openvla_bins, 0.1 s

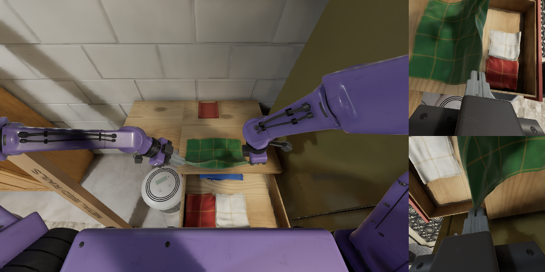R 199 103 553, 20 57 80, 1 -82 58, 2. L -97 104 556, 62 45 64, -1 82 -57, 2. Base. Head 0 54. Camera 1530, 0 -58 -81

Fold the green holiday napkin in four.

128 127 130 128 128 128 0 128 127 130 128 128 128 0 128 128 128 128 128
